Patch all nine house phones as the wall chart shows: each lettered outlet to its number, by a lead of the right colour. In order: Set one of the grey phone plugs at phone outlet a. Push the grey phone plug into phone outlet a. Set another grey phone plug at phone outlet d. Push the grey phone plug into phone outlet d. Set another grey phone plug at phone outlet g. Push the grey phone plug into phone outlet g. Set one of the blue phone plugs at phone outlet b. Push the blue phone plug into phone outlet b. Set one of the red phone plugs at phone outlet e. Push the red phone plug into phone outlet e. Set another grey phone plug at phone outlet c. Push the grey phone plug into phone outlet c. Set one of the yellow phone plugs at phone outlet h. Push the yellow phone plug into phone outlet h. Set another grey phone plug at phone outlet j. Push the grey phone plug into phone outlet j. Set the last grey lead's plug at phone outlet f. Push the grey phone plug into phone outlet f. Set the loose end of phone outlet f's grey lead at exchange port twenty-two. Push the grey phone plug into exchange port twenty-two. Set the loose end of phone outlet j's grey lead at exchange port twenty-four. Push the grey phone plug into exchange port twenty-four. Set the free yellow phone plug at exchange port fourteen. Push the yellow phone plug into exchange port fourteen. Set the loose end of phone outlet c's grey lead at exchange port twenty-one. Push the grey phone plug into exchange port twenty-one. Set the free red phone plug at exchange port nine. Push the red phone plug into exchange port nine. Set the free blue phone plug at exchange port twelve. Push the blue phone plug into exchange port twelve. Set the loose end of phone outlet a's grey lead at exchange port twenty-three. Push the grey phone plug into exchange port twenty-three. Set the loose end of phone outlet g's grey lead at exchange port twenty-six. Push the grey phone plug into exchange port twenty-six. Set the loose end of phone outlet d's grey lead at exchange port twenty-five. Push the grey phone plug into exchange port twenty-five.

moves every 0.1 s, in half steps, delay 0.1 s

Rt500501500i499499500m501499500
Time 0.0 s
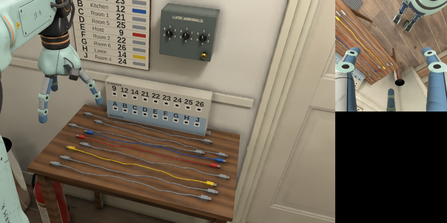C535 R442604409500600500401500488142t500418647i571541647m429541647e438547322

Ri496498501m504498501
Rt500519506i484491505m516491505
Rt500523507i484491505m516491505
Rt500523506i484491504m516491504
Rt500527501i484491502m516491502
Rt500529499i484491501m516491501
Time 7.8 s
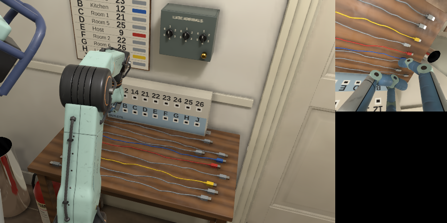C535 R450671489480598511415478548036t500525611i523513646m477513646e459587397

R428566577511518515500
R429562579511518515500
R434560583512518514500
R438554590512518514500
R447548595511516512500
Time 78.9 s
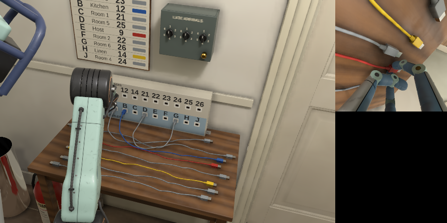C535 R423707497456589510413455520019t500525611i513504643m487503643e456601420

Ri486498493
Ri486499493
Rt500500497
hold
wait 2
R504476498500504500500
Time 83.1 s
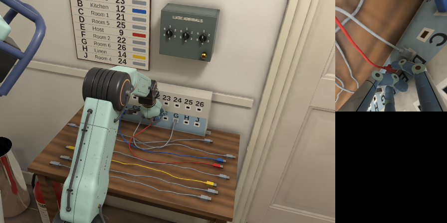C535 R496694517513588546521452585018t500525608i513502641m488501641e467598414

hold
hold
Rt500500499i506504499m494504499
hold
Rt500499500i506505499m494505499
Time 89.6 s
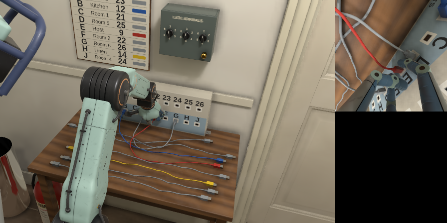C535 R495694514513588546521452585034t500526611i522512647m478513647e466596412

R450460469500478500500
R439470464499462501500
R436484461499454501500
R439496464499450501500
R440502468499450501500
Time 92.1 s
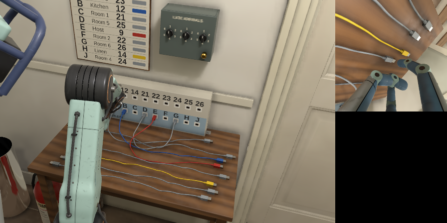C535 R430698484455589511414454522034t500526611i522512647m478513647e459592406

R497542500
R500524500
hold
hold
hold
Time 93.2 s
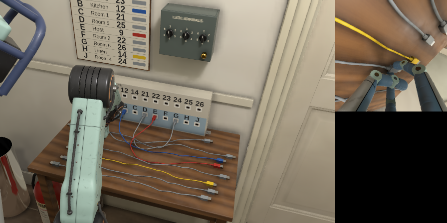C535 R430707485456589511414455522020t500526612i513505644m487505644e458595411

Rm515498492
hold
hold
R504474501500508500500
R509448502500518500500
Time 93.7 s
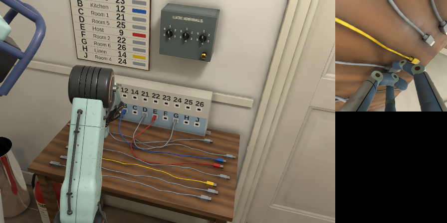C535 R430707485456589511414455523019t500526612i513503643m487504643e458595411

R519432503501530501500
R527430508500542500500
R536440517500548500500
R541456523501550499500
R545472527501550499500
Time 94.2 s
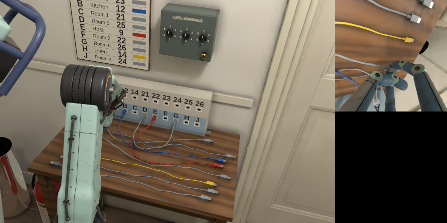C535 R437690488463589527427454551019t500526611i513503643m487503643e459588399

R547484529501550499500
R545492530501550499500
R544496532501550499500
R544498532501550499500
R544498532501552499500
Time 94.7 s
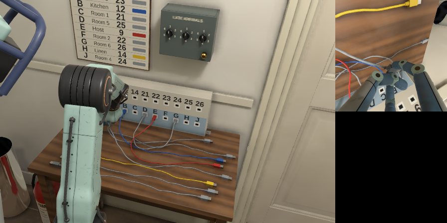C535 R450686496480589541458454579019t500526612i513503643m487503643e459587395

R544496535501552499500
R544496537501550499500
R546500541501550499500
R549506547501550499500
R545516554501548499500
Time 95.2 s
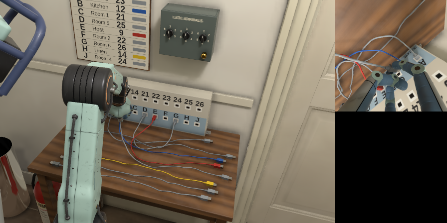C535 R464686506502589546499454589019t500526611i513503643m487503643e459589400

R538528556501542499500
R527536551500528500500
R516534539
R508522521
R502508507501500499500
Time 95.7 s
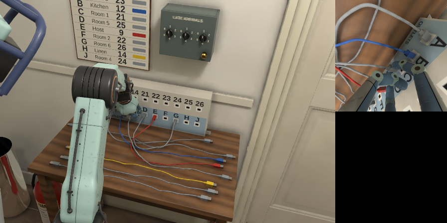C535 R472693519513589544521454586018t500526612i513503643m487503643e460596414

hold
hold
R502498504501502501500
R502498510501504501500
R502498513
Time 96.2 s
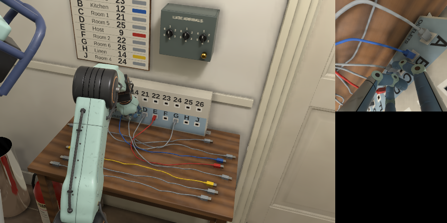C535 R472693520514588545522453585019t500526611i513503643m487503643e460597415

R502500515
R505500515
R504500514
hold
R500502503
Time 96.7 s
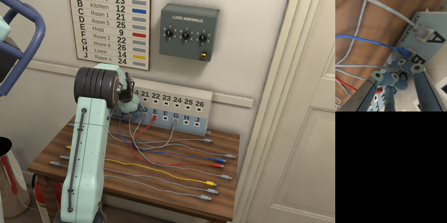C535 R473693523514588545523453585018t500526612i513500642m487501642e460599417

R500502500
hold
R500500500
hold
R500500500t500500499i504503499m496503499
Ri506504499m494503499
Ri506504499m494503499
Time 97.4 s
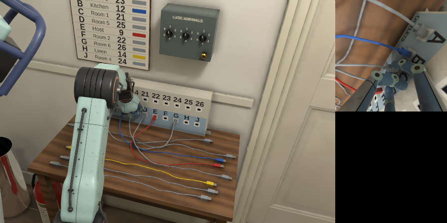C535 R473693523514588545523453585019t500526611i514501642m487502642e460599417

Rt500499497i506504498m494504498
Ri506506502m493507502
Ri502505504m498506504
Rt500500499i498503503m503503503
Ri497501503m503501503
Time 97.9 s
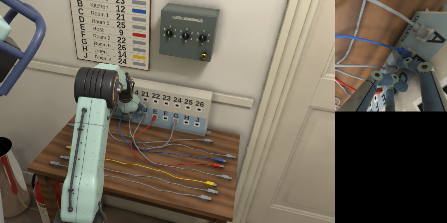C535 R473693523514588545523453585033t500525608i522509643m478510643e460599417

Ri499501502m501501502
Rt500500501i500501502m500501502
Rt500500502
hold
Rt500500502
R498500496t500500502
R495500479
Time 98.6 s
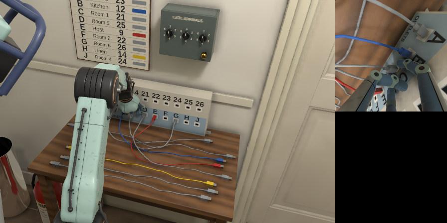C535 R473693523514588545523453585031t500525610i520511646m480511646e460599417

R491500462
R494502471
hold
R500502500
hold
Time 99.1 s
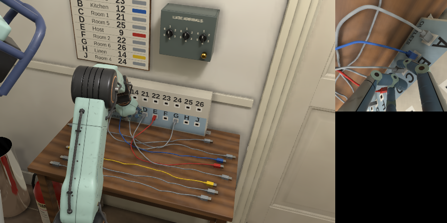C535 R471694518514588545523453585031t500525611i520511646m480511646e460596413

hold
hold
Ri493497501m506496501
hold
Ri493497501m507496501
Ri493496499m508496499
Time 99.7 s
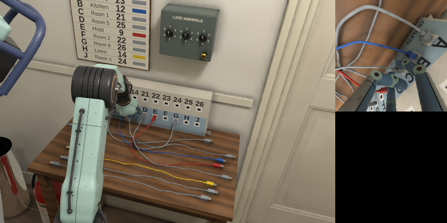C535 R471694518514588545523453585025t500525611i516509648m484509647e460596413

Rm506497499
Ri496497499m505497499
Ri494497498m506497498
Ri492497498m507497498
Ri491497497m508497497
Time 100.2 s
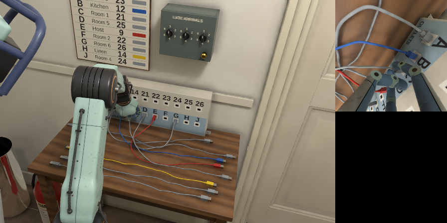C535 R471694518514588545523453585016t500525611i511505647m490505647e460596413

Ri490497496m509498496
Ri489498494
Ri489500494m509500495
R500500500
R500500503
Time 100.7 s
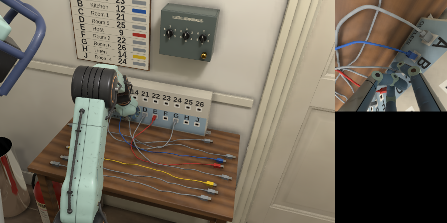C535 R471694518514588545523453585014t500525611i509504647m491504647e460596413

R500502506
R502502510t500500496i500501500m501501500
R502500513t500500497i500503501m502502500
R504498514i500505501m504505500
R504498514i498508502m505508501
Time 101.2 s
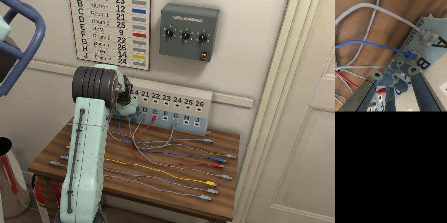C535 R472694519514589544523454586014t500525608i510502646m490502646e460597415

R502496513t500500501i497512501m505511501
R499496513503500500500t500500502i497512502m504512502
R503496511
R508498510
R506502511
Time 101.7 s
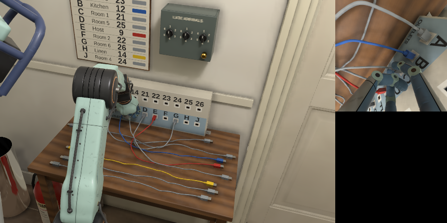C535 R472694520514588545523453585014t500525610i510504647m491504647e460597415

R501504511
R499500504
R499498501
R499498501
hold
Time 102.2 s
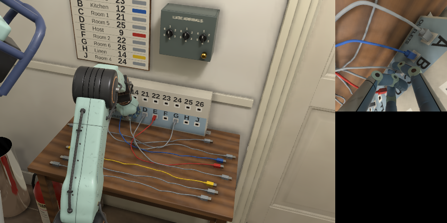C535 R472694519514588545523453585016t500525610i509506648m491506648e460597415

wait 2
Rt500500501i507504500m493504500
hold
Rt500500501i507504499m494504499
Ri506505499m495506499
Rt500500498i506504501m494508500
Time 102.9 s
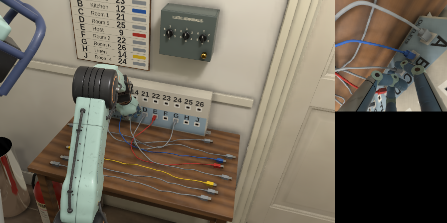C535 R472694520514588545523453585024t500525611i515510647m485508647e460597415

Ri503502501m492508501
Ri502500501m496502501
Ri501499499m499498500
hold
Rt500500501i501500499m500498499
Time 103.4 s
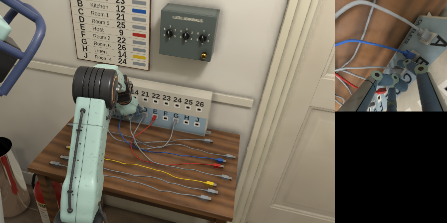C535 R472694520514588545523453585034t500525609i520512648m479515648e460597415

Rt500500502
Rt500500502
R503498497
R515484484500502500500
R528470469500506500500
R543464452500516500500
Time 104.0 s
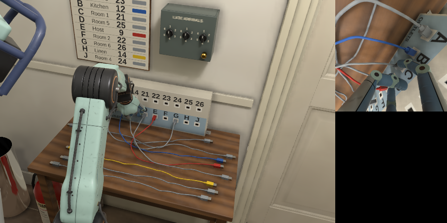C535 R474691517515588545524452585033t500526611i521512647m479513647e460596413

R555468439499526501500
R566482427499536501500
R572494420497544500500
R571500418497548500500
R569504420497550500500
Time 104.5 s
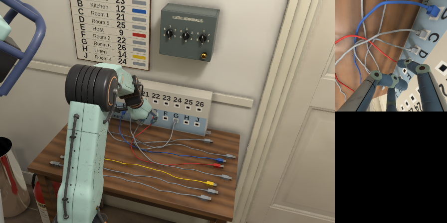C535 R493686496528589537553453571034t500526611i521512647m479513647e461588398

R567508426499550499500
R566508430499550499500
R564506431497552500500
R566506433499552501500
R566508433500550500500
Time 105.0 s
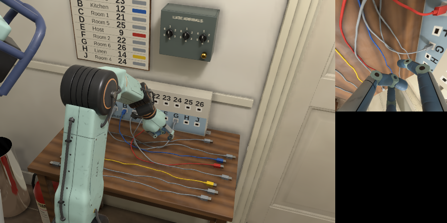C535 R509688478540589522578454543034t500526611i521512647m479513647e462586394

R567508431499550499500
R569508430499550499500
R573510428497550500500
R577514427499548501500
R578518428500546500500
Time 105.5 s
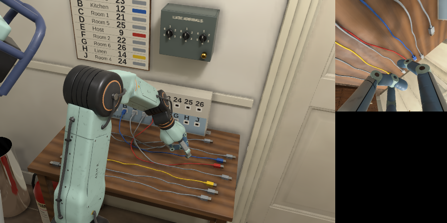C535 R528690458545589502589455503033t500525611i521512647m479513647e464586393

R573520434499540499500
R568522443499532499500
R557520452499522499500
R546518461499514499500
R527510479
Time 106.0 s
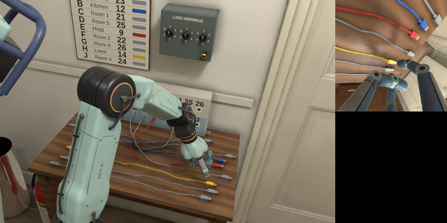C535 R546695441543590488586455477034t500526611i521512647m479513647e470588396

R508502494500502500500
hold
hold
R502526504500500497500
R503548506
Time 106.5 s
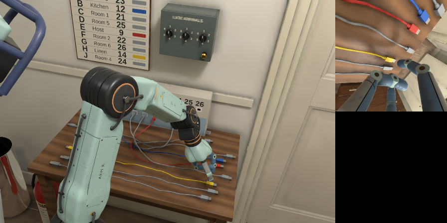C535 R548697439543589488586455475034t500526611i521512647m479513647e472589397

R503552506
R500540503
R497524497
R498508493
R500500494
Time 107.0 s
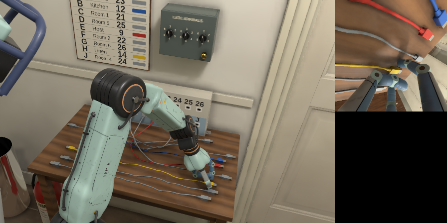C535 R548707440544589487585454475033t500526611i521512647m479513647e476592402

hold
hold
Ri493496500m507495500
Ri486492494m512492495
Ri486492493m514492493
Ri487492492m513492492
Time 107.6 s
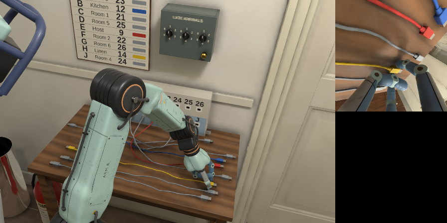C535 R549707439544589488585454475024t500525611i515509646m484509646e476592402

Ri486494492m514494492
Ri485496492m515496492
Rm516499492
Ri486498493
Rt500500499
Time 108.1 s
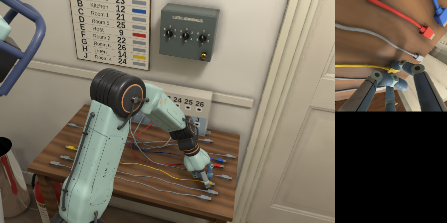C535 R549707439544589488585454475018t500525611i512503643m487504643e476592402

hold
hold
hold
R496474504500494500500
R492448512500486500500
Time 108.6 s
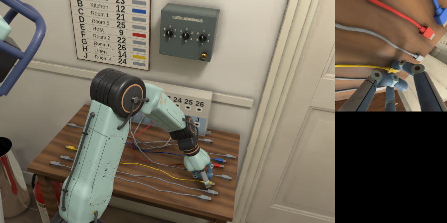C535 R548707439544589488586454476018t500525610i512503643m487504643e476592402

R482440529500472500500
R474450547500458500500
R471466560500452500500
R469480564500450500500
R472492561500450500500
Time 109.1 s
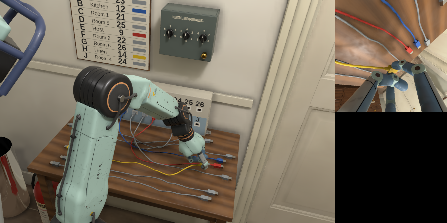C535 R542694451546589503589454505018t500526610i513502643m487505643e469588395

R472496558501450501500
R473496557503450500500
R476498556503450500500
R476498556501448501500
R479498556501450501500
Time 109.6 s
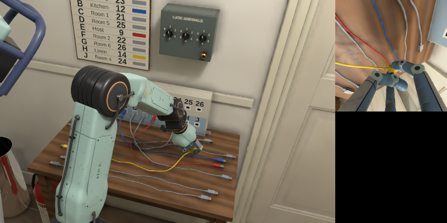C535 R535693468539589524576454546018t500525610i513502643m487505643e467588395

R479496559500450500500
R478496563500448500500
R481498569501448501500
R486502576503450500500
R493504580503454500500
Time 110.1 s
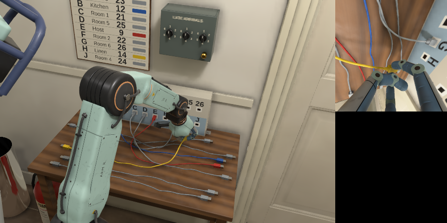C535 R529692486524589539547454576018t500526610i513502643m487505643e470590400

R500506578501460501500
R507510570501474501500
R510510555
R506506529
R502502510
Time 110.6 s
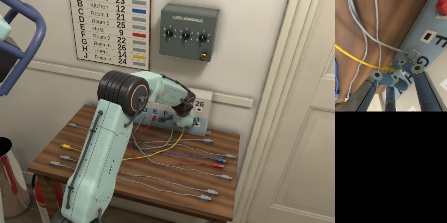C535 R530694504513589544528454584018t500525610i513502643m487505643e478598411

hold
hold
R502498504503504500500
R502498510504508498500
R502498513
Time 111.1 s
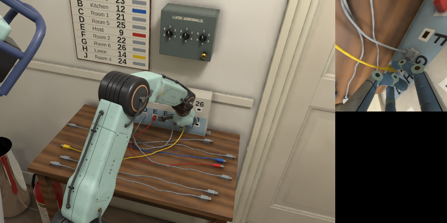C535 R530694505515588545529453583018t500526610i513502643m487505643e478599412

R504500514501504499500
R505500515
R502500515
R502502510
R500502503
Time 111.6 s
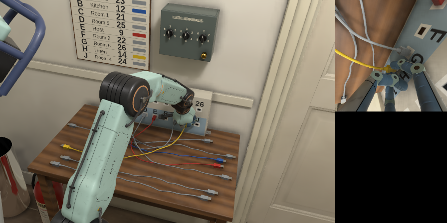C535 R531693508516588545531452582018t500525610i512499641m487502642e478600414

hold
hold
Rt500500497i504503499m497503499
Ri506504499m494504499
Rt500500499i506504499m494504499
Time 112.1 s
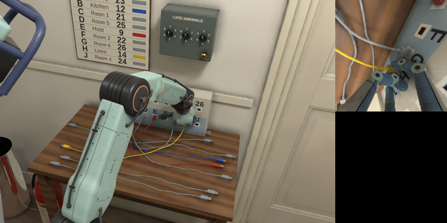C535 R531694508517587546531452582020t500526608i514501641m486503641e478600414

Ri506504499m494504499
Rt500500501i507507502m494505502
Rt500500501i502506504m498504503
Rt500500502i498504503m502502503
Rt500500503i497502503m503501503
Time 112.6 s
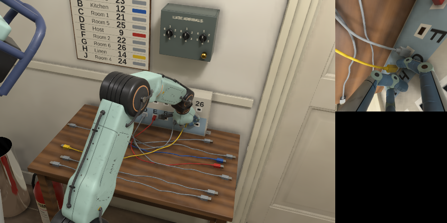C535 R531694508517587546531452582033t500526609i522509643m478510643e478600414

Ri494501502m501501503
Ri493501502
Ri494502502
Ri499503502
Ri504503502
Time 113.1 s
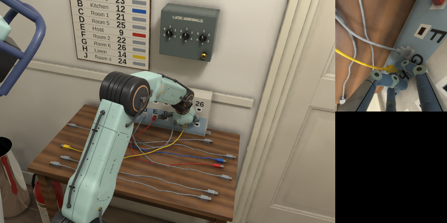C535 R531694508517587546531451582029t500526612i515511647m480511646e478600414

R501500499i509503501
R499502483497490500500i508500499
R495502463493478502500i509500499
R497502468494482500500i502499499
R499502486497492500500i498500500
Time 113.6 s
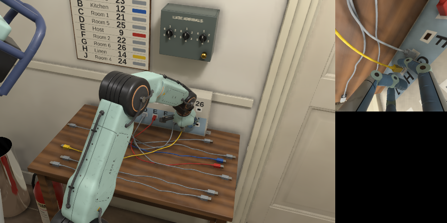C535 R530694503512589545523454586034t500526611i524511647m480511646e478599412

Ri496500500
Ri496500500
Ri494498500m505497500
Ri493497501m507496501
Ri493497501
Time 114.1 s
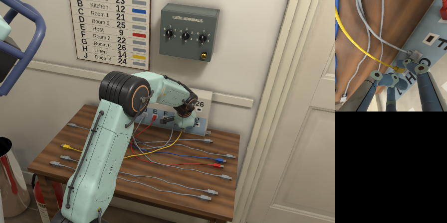C535 R530694502511589544521455586029t500526611i519510647m482510647e479599411

Ri493496500m507496500
Ri493496499m506497499
Ri491495498
R500500500i491496498m506497499
Ri490497497m507497498
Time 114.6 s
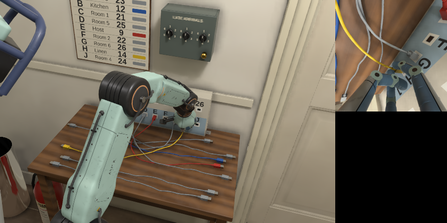C535 R530694502511589544521455586017t500526612i511505648m489506647e479599411

Ri488497495m510497497
Ri489499495m510498496
Ri490501495m511498495
Ri491503495m511499494
hold
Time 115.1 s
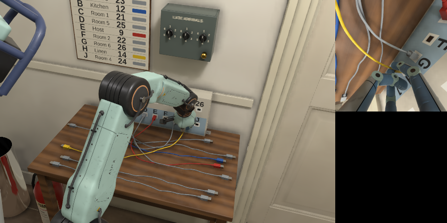C535 R530694502511589544521455586014t500526612i509504647m491504647e478599411

hold
R497498503
R497496506
R499496510
R502500513
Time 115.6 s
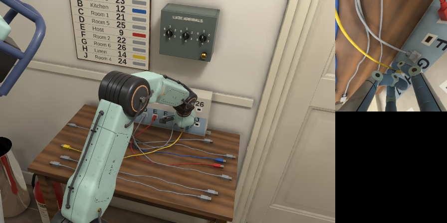C535 R530694503511589544522455587014t500526611i510504646m492504646e478599411

R504500514t500500499i499502501m500502501
R504500517i498504501m500505501
R502500515i497508502m500510502
R499498513i496512503m500514503
R503498511t500499497i498513503m499515504
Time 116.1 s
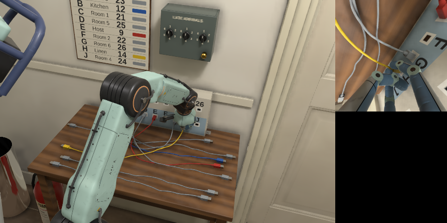C535 R530694504511589543522455587014t500526611i509500646m490499645e479600413

R509500511i500514503m498515504
R508504510
R503506511
R502504507
R500502500
